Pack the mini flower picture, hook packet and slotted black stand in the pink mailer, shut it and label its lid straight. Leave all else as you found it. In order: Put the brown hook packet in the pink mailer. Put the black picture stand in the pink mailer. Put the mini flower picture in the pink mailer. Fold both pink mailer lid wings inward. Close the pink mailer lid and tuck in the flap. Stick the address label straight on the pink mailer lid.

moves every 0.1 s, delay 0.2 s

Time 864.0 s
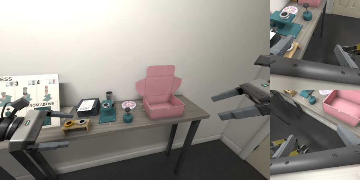C525 R565546318432564535549504587110e615572262 L434572316574551544538521410110e389587234 E486526

hold
R500498500 L500498500
R500491500e500491500 L500491500e500491500
R500483500e500483500 L500483500e500482499
R500477500e500478500 L500477500e500478500
R500474500e502475502 L500475500e499477502
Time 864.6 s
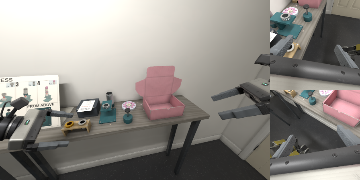C525 R565546318432564535549504587110e615572262 L434571316574551544538521410110e388588235 E486526

R500475500e502476502 L500476500e499478502
R500479500e500479500 L500479500e500480501
R500481500e500481499 L500480500e500480500
R500482500e499482499 L500481500e500481499
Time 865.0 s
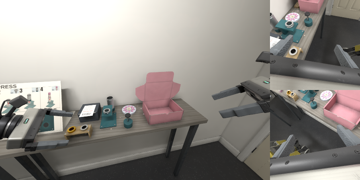C525 R565544318432565535549504587110e616571263 L434570316574551543538521410110e388587235 E486526

R500484500e498484499 L500484500e501482498
R500490500e498489498 L500490500e502487497
hold
hold
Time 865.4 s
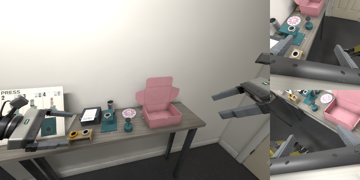C525 R565545318432564535549504587110e615572263 L434571316574551544538522410110e388587235 E486526

R500500500 L500500500
hold
hold
E508506
E531521
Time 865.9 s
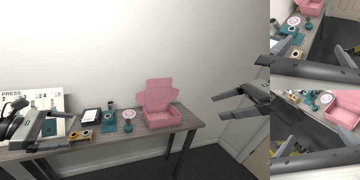C525 R565546318432564535549504587110e615572262 L434572316574551544538521410110e389587234 E486526

E558539
E573550
E567545
E543529
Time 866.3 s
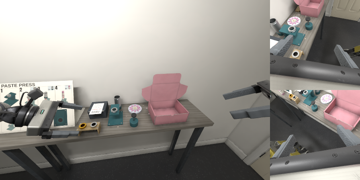C530 R574545311436564542558504581110e618570250 L443570323579551535528521406110e390585246 E492530

hold
hold
hold
hold
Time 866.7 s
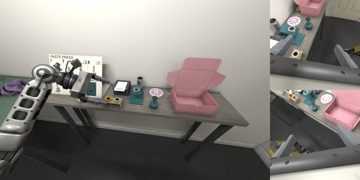C539 R590542292448564556575504566110e619567223 L465567334585551517506521403110e396582272 E505539

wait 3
L501499500
L504498500499499501500
L507496499497499503500e498492508
L509495499496498505500e496487511
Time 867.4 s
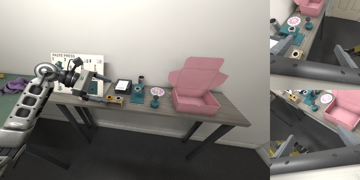C539 R590542292448564556576504565110e619567222 L467567334585551516506521402110e396582272 E506539

L511493499495497506500e495484514
L512493498494496506500e495481515
L511493498494494508500e494478516
L510494497494492509500e493474516
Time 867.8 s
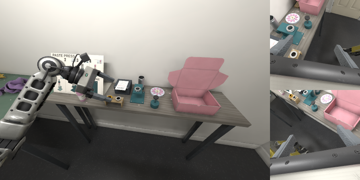C539 R590542292448565556576504565110e619567222 L471565334580558515508515401110e395577277 E506539

L508495497493490509500e493472515
L505496498493487510500e492469513
L501497499493485510500e491467511
L497498500494483509500e491466508
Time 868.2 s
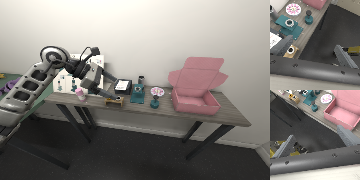C539 R590542292448564556576504565110e619567222 L475562332566572520523506403110e391563286 E506539

L493499501495481508500e491466505
L490499502496479507500e489467501
L486500503496478505500e490470498
L484499503497478504500e491471496
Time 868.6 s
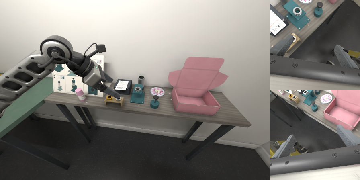C539 R590542292448565556576504565110e619567222 L473562333551581528545503411110e388551288 E506539

L483499503497478503500e492473495
L482499503498479501500e492475492
L482499503499481500500e491480491
L484499502500483500500e494483491
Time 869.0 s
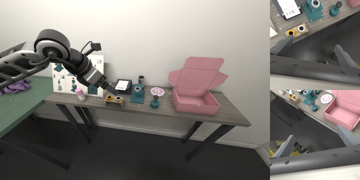C539 R590542292448564556576504565110e619567222 L466562334535585539572502431110e384538286 E506539

L486499502499485499500e494487492
L488499501500488499500e497491494
L491500501500491499500e497494495
L495500501500494499500e498496497
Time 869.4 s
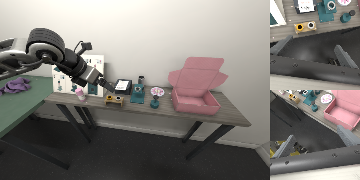C539 R590542292448564556576504565110e619567222 L459561335525585546587500451110e381531282 E506539

L498500500e500498499
Le500497499
hold
hold
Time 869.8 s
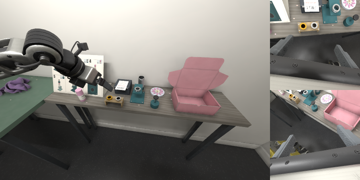C539 R590542292448564556576504565110e619567222 L457561335523585548591500458110e380529281 E506539

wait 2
R499500501
R498501503
R496501505499500501500e500500505
R495501506e500501508
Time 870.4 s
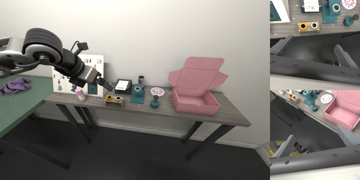C539 R590542292448564556576504565110e619567222 L457561335523585548591500458110e380528280 E506539

R493501508498500502500e501501508
R491502510498500502500e501500510
R490502511498500502500e501500511
R488502512498500502500e501499512
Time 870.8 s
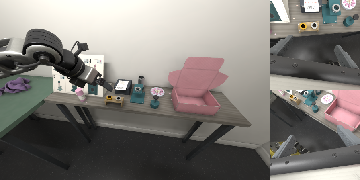C539 R587542295446565554575508565110e619567226 L457561335523585548591500458110e380528280 E506539

R487502513498500502500e500499515
R485502514497500501500e501498516
R483502515497500501500e501496517 L500500500
R482502515497501501500e501496517
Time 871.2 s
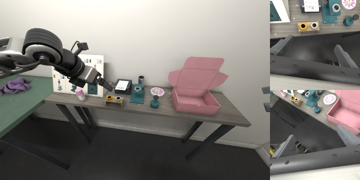C539 R583543300445565552575511565110e619567231 L457561335523585548591500458110e380528280 E506539

R481502515497501501500e501495518
R480502515497501500500e501494519
R479502515496501500500e501492519
R478503514496501499500e501491519
